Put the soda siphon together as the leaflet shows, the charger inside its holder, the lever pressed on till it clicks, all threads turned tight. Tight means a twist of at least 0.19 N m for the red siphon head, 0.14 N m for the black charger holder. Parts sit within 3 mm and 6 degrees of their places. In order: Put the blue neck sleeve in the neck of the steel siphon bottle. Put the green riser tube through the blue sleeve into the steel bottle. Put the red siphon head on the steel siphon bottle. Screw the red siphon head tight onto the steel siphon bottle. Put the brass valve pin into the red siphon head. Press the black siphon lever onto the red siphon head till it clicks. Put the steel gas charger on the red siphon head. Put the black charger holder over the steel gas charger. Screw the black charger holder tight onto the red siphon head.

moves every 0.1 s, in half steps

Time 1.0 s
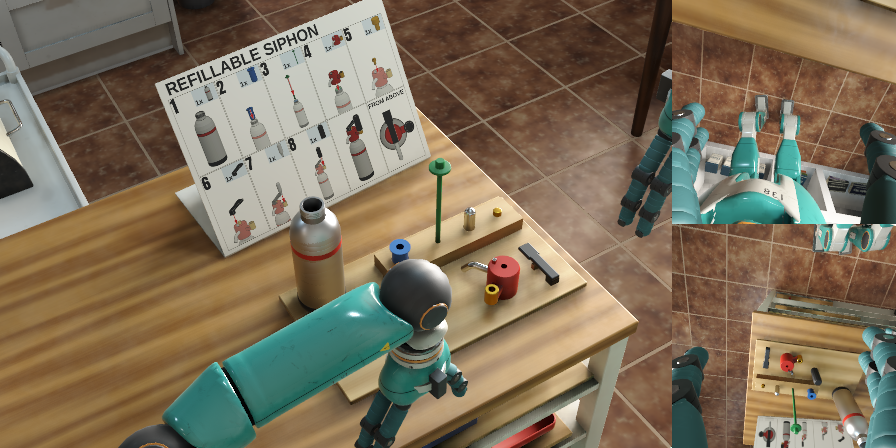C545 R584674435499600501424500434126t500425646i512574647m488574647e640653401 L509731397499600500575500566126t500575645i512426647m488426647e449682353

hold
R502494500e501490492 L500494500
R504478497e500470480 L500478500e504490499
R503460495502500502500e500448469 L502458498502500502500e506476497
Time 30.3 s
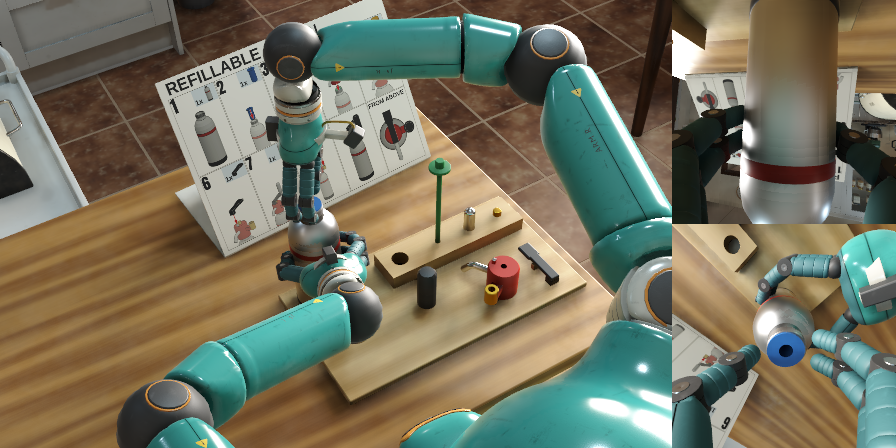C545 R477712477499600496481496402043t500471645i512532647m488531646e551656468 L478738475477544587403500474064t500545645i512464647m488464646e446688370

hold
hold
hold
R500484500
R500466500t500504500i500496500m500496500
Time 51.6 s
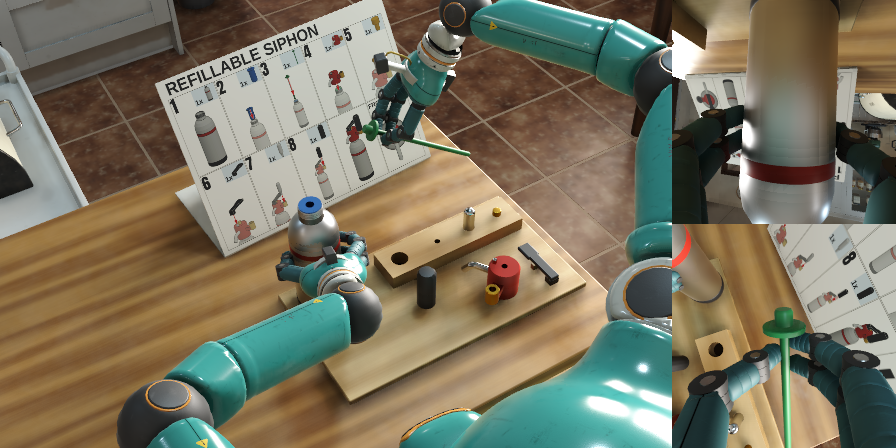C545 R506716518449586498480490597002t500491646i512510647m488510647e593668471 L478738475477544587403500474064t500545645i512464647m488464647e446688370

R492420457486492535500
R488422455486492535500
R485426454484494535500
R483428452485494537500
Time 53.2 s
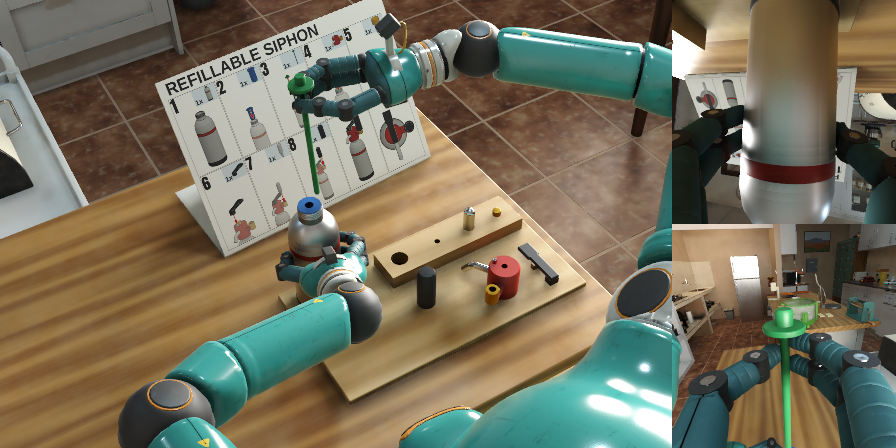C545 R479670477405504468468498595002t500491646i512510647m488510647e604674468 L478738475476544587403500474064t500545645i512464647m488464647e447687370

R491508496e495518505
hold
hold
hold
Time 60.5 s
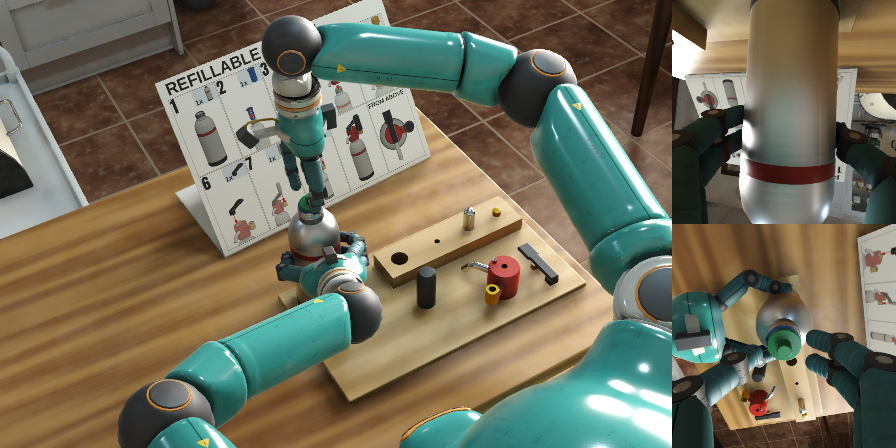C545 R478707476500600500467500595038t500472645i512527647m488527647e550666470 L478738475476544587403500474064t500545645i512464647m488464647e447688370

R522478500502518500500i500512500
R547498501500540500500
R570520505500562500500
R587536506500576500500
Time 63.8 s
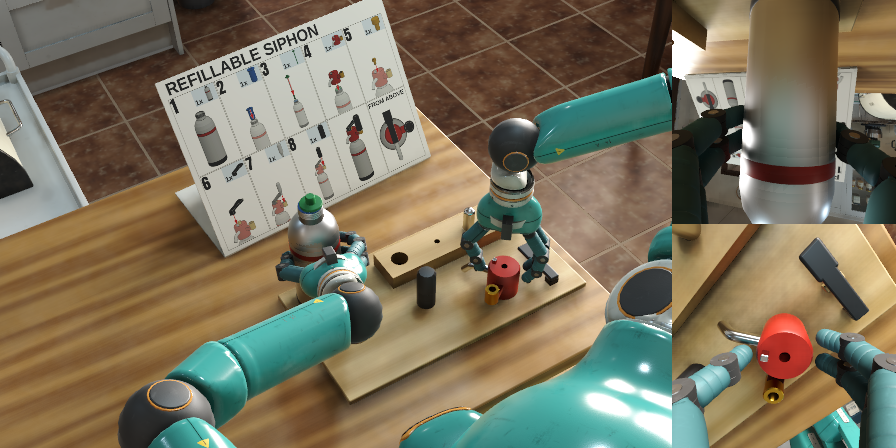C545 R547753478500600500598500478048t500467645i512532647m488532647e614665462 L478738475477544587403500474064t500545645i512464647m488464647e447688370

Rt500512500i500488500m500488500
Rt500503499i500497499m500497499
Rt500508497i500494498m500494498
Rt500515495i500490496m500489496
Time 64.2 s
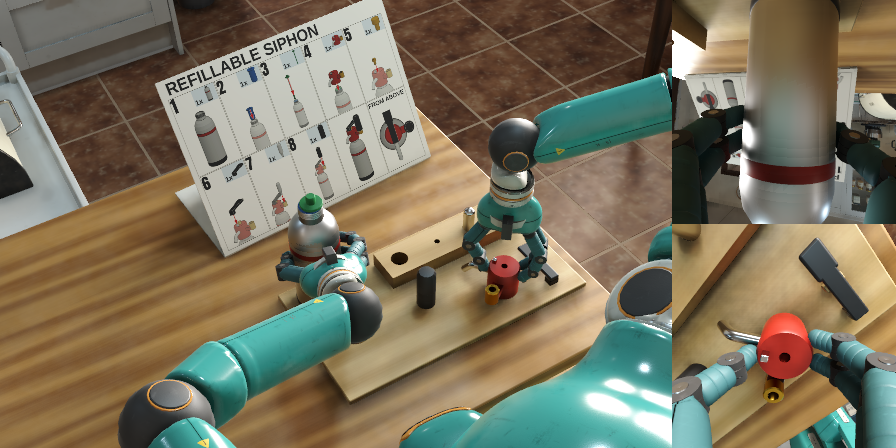C545 R547753478500600500598500478040t500471645i512527646m488528647e614665462 L478738475477544587403500474064t500545645i512464647m488464647e447688370

Rt500516495i500489497m500488497
R500498500t500517495i500488497m500487497
R500488500
R500476500
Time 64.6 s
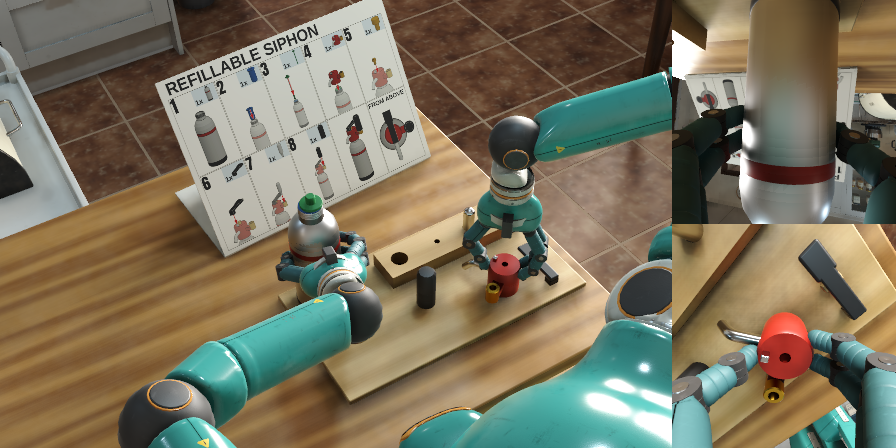C545 R548751479500600500598500478039t500471645i512527646m488528646e614664462 L478738475477544587403500474064t500545645i512464647m488464647e447688370

R500466498
R500464498
R500474500
hold
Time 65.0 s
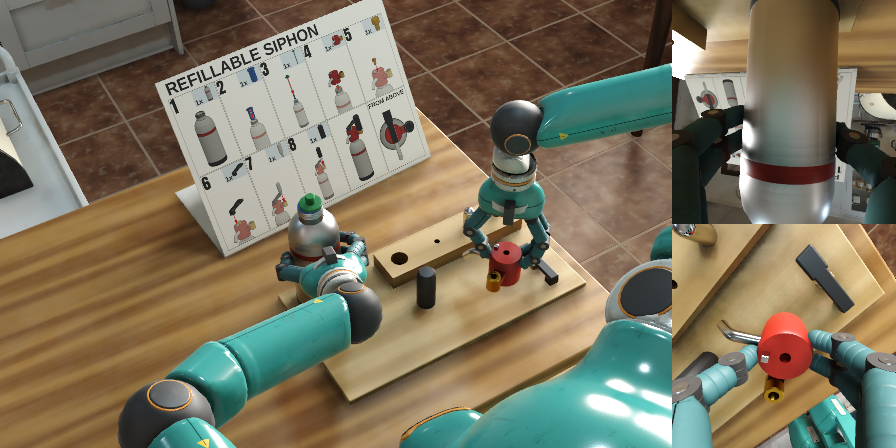C545 R548745478500600500598500478039t500471645i512527646m488528646e615662460 L478738475477544587403500474064t500545645i512464647m488464647e447688370

hold
hold
R496486501500482500500
R490468500498462500500
R474448501498440500500
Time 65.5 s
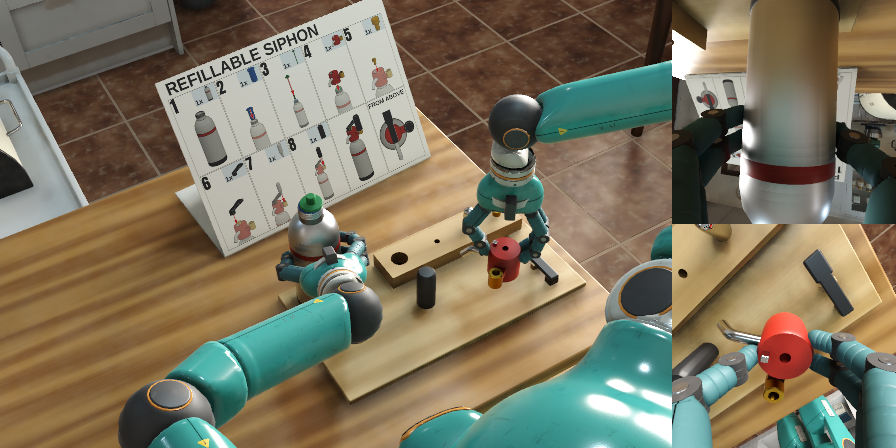C545 R547742478500600500600500492039t500471645i512527646m488528646e615662460 L478738475476544587403500474064t500545645i512464647m488464647e447688370

R457438500498422500500
R437432499498414500500
R423432500500412500500e439506534 Le498500500
R416434499500412500500
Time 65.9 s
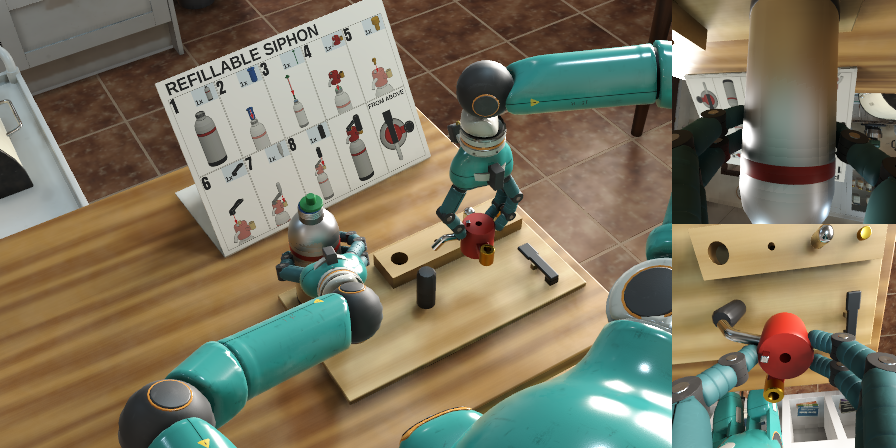C545 R534728478501600499587500550039t500472645i512527646m488528646e607663465 L478739475476544587403500474064t500545645i512464647m488464647e447688370

R412436498500410500500
R412440498498410500500
R413440500498412498500
R411440500500412498500e403494516
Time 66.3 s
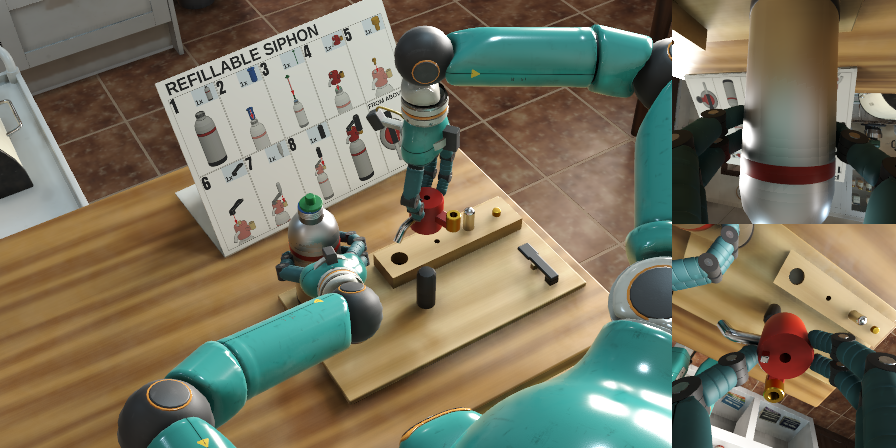C545 R515714478502600499537500593039t500472645i512527646m488528646e588665472 L478738475476544587403500474064t500545645i512464647m488464647e447688370

R410440498500412500500
R410440498500410500500
R412442498500410500500
R412444498500410500500e407468483
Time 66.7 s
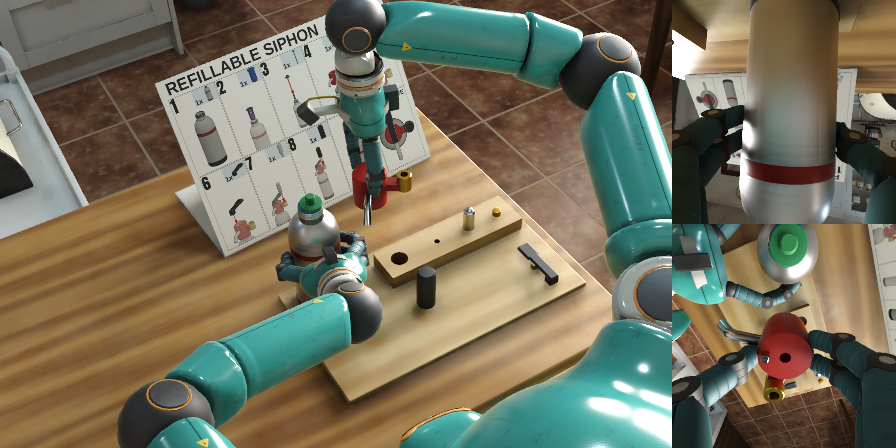C545 R496701478503600500472501596039t500472645i512527646m488528646e566663472 L478738475476544587403500474064t500545645i512464647m488464647e447688370

R418450499500414500500e418452472
R431462499502420500500e430464474
R445480498502432500500e443486480
R467508500500456500500
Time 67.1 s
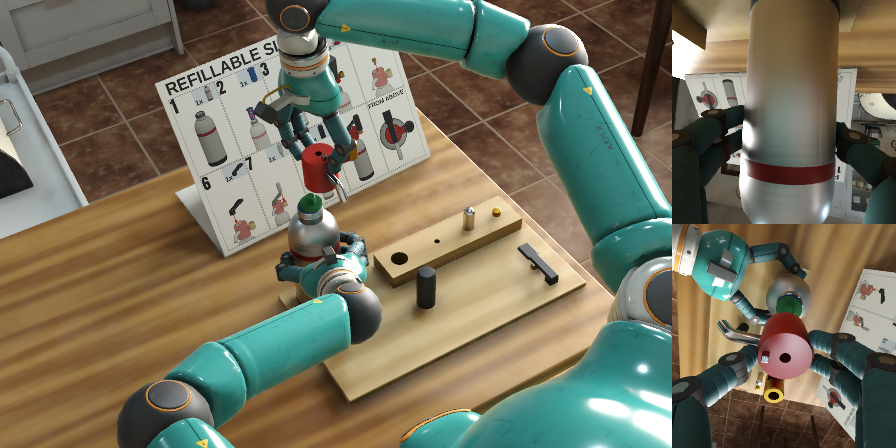C545 R481694478503600502424501564039t500472645i512527646m488528646e550656467 L478739475477544587403500474064t500545645i512464646m488464647e447688370

R486518501500480502500
R498520500500494502500
hold
hold
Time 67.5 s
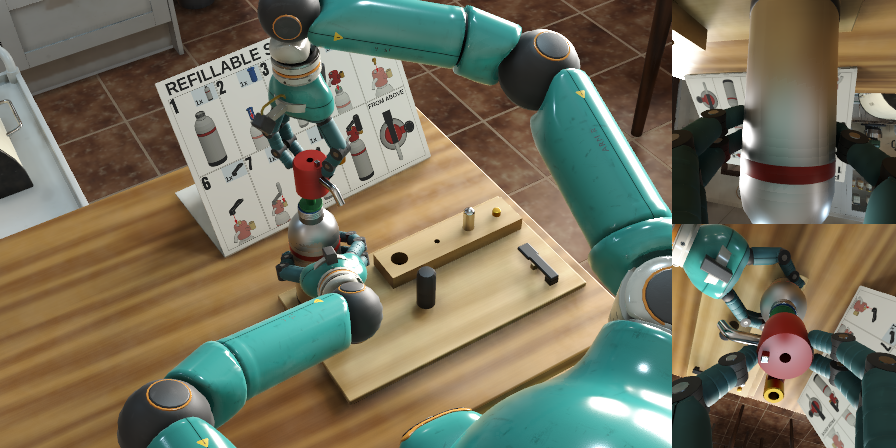C545 R479697478501600502418500557039t500472645i512527646m488528646e549657468 L478738475476544587403500474064t500545645i512464646m488464647e447688370

R500500500
R500502500
R496510491
R491520483502500500500
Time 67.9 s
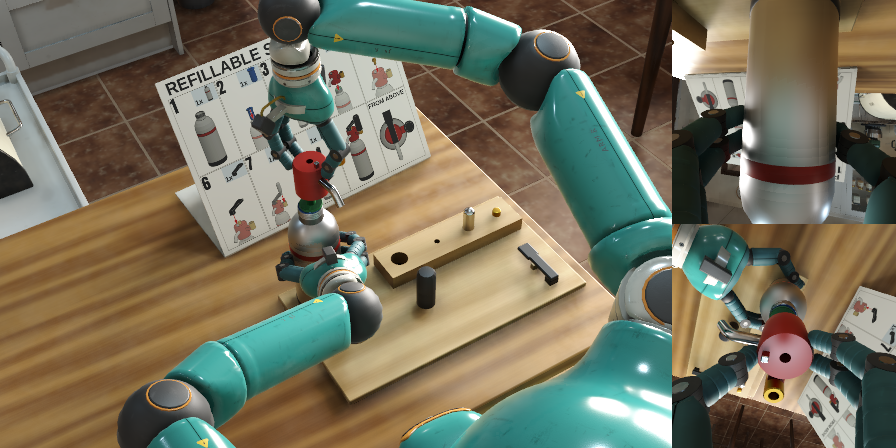C545 R478698478501600502418500557039t500472645i512527646m488528646e549658468 L478738475477544587403500474064t500545645i512464646m488464647e447688370

R492522487
R497520494
R500516498
R500512500
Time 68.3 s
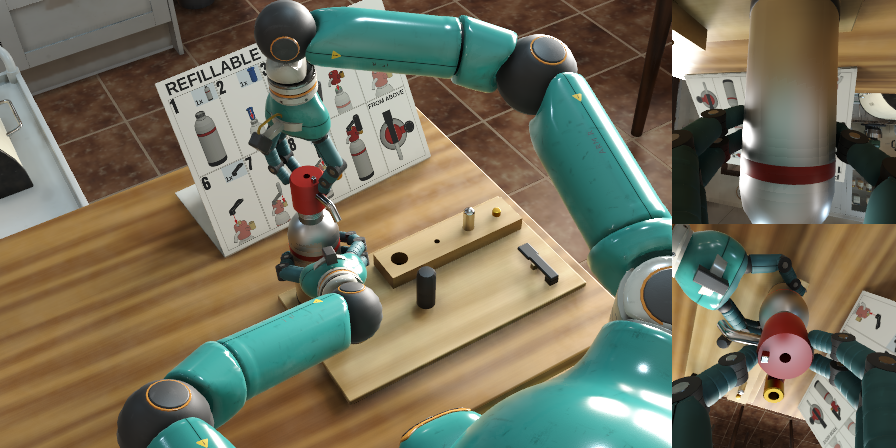C545 R477702476502600503418499557039t500472645i512527646m488528646e549660468 L478738475477544587403500474064t500545645i512464646m488464647e447688370

R500510500
R500508500
R500508500
hold
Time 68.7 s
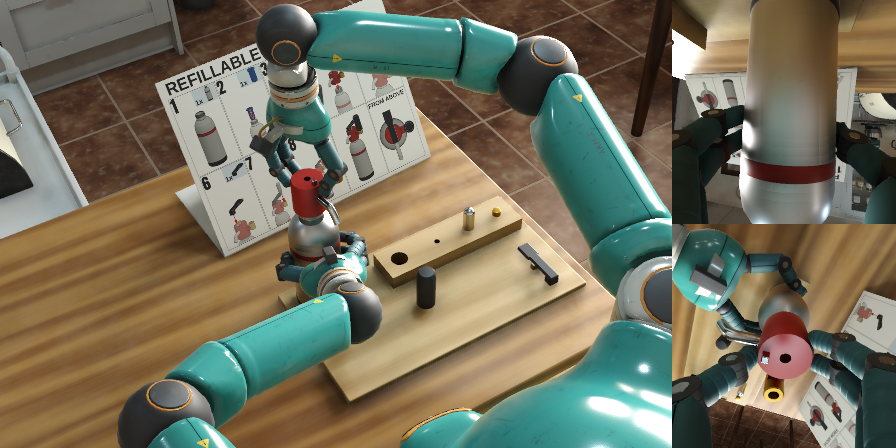C545 R478703476501600503418499557039t500472645i512527646m488528646e549660468 L478738475476544587403500474064t500545645i512464647m488464647e447688370

hold
R500504500500526500500
R500502500500558500500
R498498500502584500500
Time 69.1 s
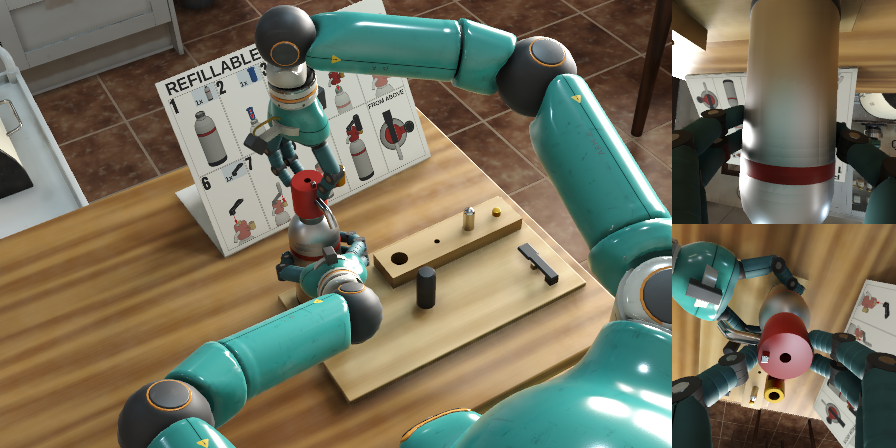C545 R477704476502600502431500572039t500472645i512527646m488528646e549660468 L478739475477544587403500474064t500545645i512464646m488464647e447688370

R498498502502600500500
R498498502500608500500
R498498502500610500500e497488494
R500498502502612500500
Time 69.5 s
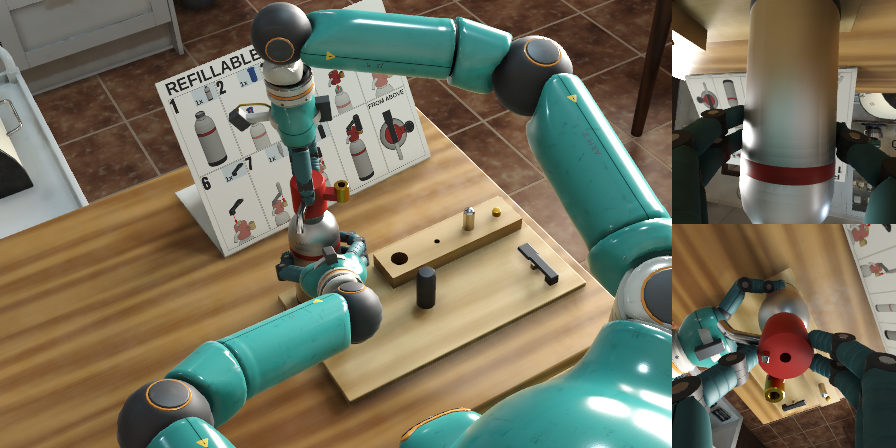C545 R477704476504600500501500600039t500472645i512527646m488528646e547659468 L478738475477544587403500474064t500545645i512464646m488464647e447688370

R500498502502610500500
R500500502502610500500
R501500504502610500500
R503500504500610500500
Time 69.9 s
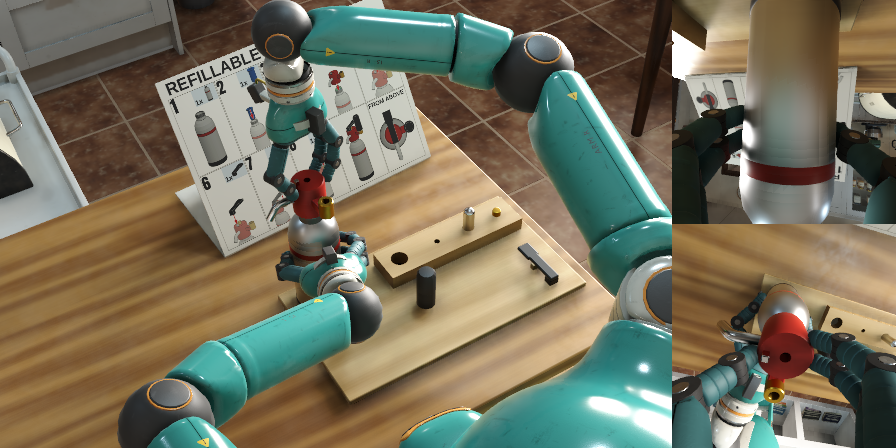C545 R477704477503600498574499568039t500472645i512527646m488528646e548658467 L478738475476544587403499474064t500545645i512464646m488464647e447688370

R502500502500610500500e510488500
R502500502502610500500
R502500502502610500500
R502500502502612500500
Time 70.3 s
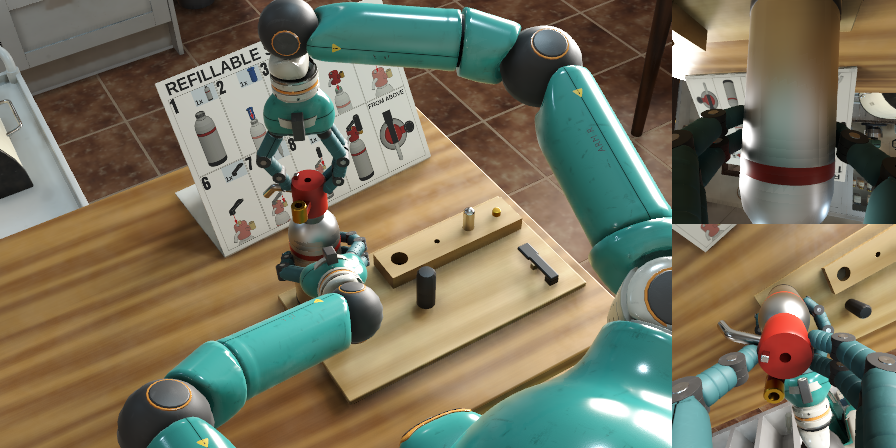C545 R477704477500600496600500493039t500472645i512527646m488528646e550656467 L478738475476544587403499474064t500545645i512464646m488464647e447688370

R504500501500612500500
R504500499500610500500
R504500499500608500500
R502500500502610500500e509482496
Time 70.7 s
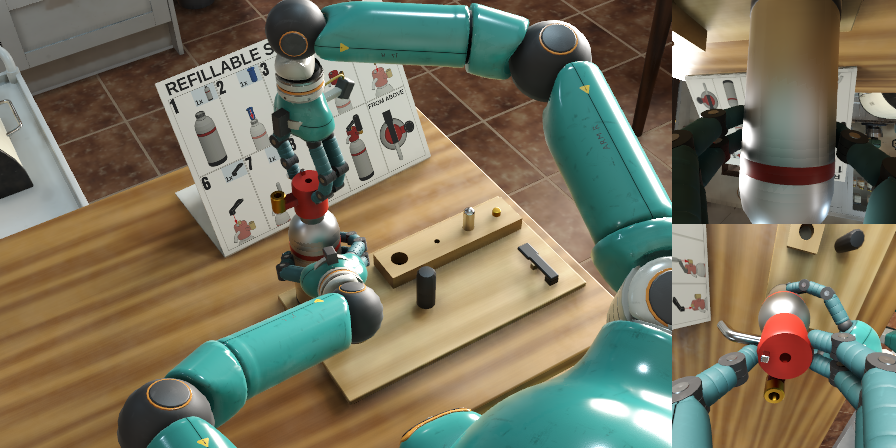C545 R478704477497600497563500422039t500472645i512527646m488528646e552654468 L478739475476544587403499474064t500545645i512464646m488464647e447688370

R502500500502610500500
R502500498500610500500
R504498499500610500500
R502500500502610500500
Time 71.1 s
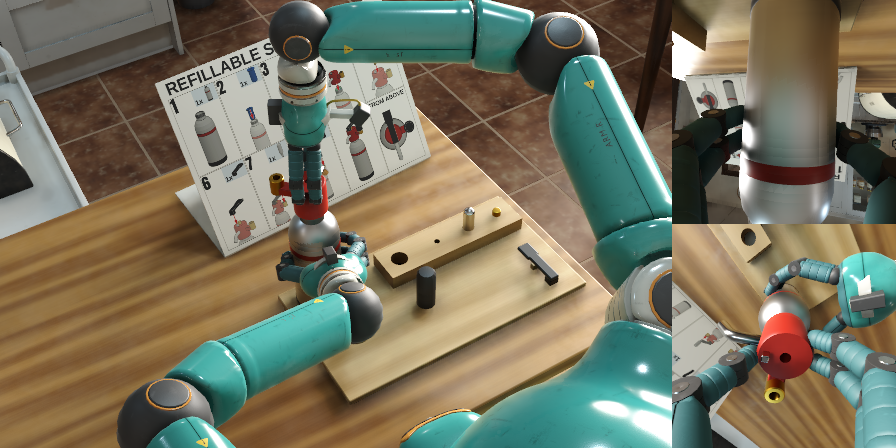C545 R478704477496600500487499401039t500472645i512527646m488528646e554651467 L478739475476544587403499474064t500545645i512464646m488464647e447688370

R502500498502610500500
R502500498502610500500e496480491
R500498498500608500500
R500498498500590498500
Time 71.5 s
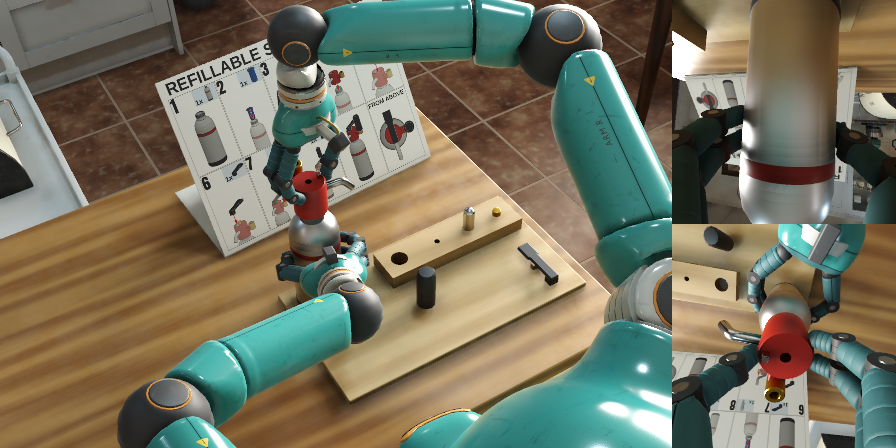C545 R478704476497600503419499441039t500472645i512527646m488528646e553648465 L478739475476544587403499474064t500545645i512464646m488464647e447688370

R500500500500568498500
R500498500502538500500
R502498500502514500500
hold
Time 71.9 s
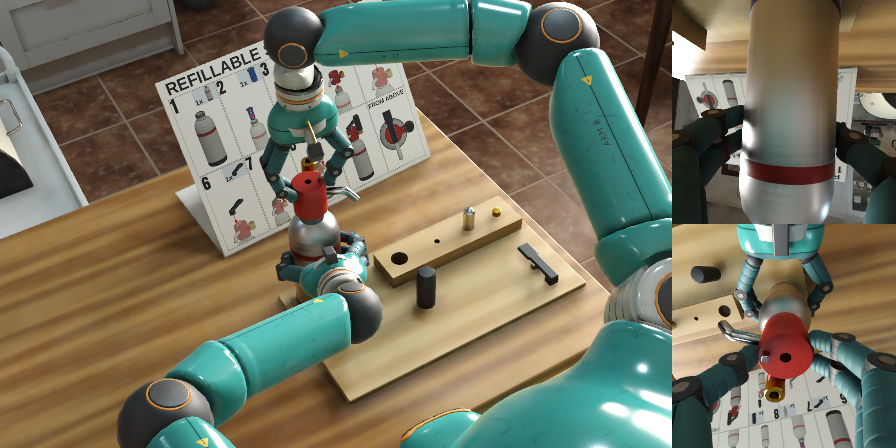C545 R478704476498600503405499470039t500472645i512527646m488528646e553647464 L478739475476544587403499474064t500545645i512464646m488464647e447688370

hold
Rt500512497i500491498m500490497
Rt500504499i500497499m500496499
Rt500499500i500501500m500501500
Rt500498500i500502500m500502500
Rt500497500i500503500m500503500
Rt500496500i500503500m500503500
Rt500495500i500504500m500504500
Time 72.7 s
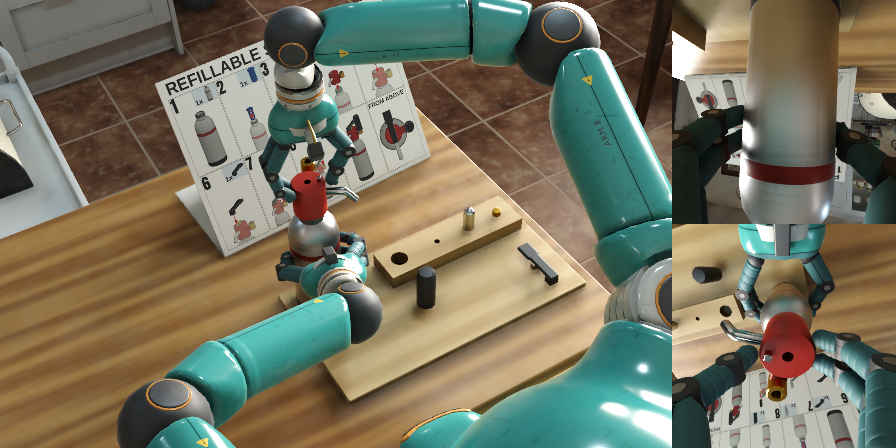C545 R478704476499600504404500470047t500469645i512532646m488533647e553646464 L478739475476544587403499474064t500545645i512464646m488464647e447688370

Ri500504500
Rm500501500
Ri500501500
hold
R500492500
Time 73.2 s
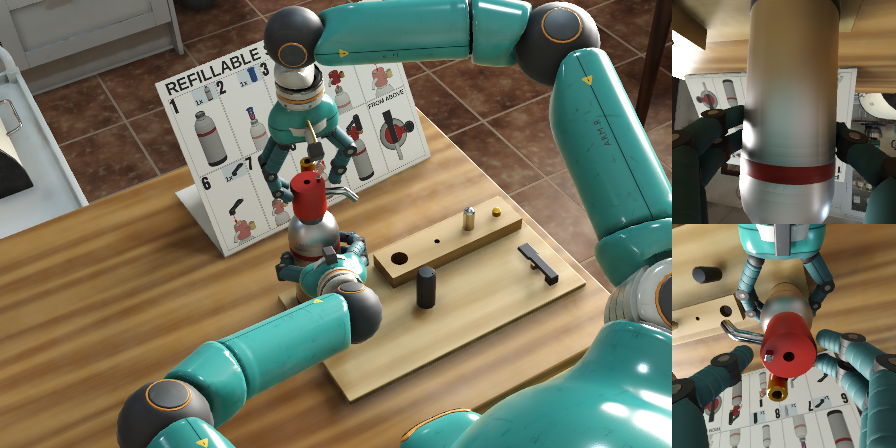C545 R478704476499600504405500470053t500465645i512535646m488535647e553647464 L478739475476544587403500474064t500545645i512464646m488464647e446688370

R500484500t500499501
R498480500496500499500
R498480500493496497500
R498486500493472497500
